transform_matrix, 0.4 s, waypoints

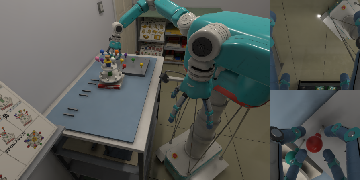R 363 -641 944, 28 1 -96, -69 70 -19, 40, tips 0 -27 123, 27 0 123, 0 27 123, -27 0 123. L 429 128 1124, 0 0 -100, 0 -100 0, 126, tips 0 73 123, 73 0 123, 0 -73 123, -73 0 123. Base. Camera 723 321 1473, -37 -67 -64, -86 51 -4
right matrix: -0.673 -0.686 0.277 0.363 -0.712 0.702 0.009 -0.641 -0.201 -0.192 -0.961 0.944; gripper: 0.040; thumb: 0.000 -0.027 0.123; index: 0.027 0.000 0.123; middle: 0.000 0.027 0.123; ring: -0.027 0.000 0.123
left matrix: 1.000 0.000 -0.001 0.429 0.000 -1.000 0.000 0.128 -0.001 0.000 -1.000 1.124; gripper: 0.126; thumb: 0.000 0.073 0.123; index: 0.073 0.000 0.123; middle: 0.000 -0.073 0.123; ring: -0.073 0.000 0.123
base: 0.000 0.000 0.000

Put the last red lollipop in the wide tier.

right matrix: -0.647 -0.697 0.311 0.363 -0.731 0.682 0.007 -0.641 -0.217 -0.222 -0.951 0.944
left matrix: 1.000 0.001 -0.001 0.429 0.001 -1.000 0.000 0.128 -0.001 0.000 -1.000 1.124
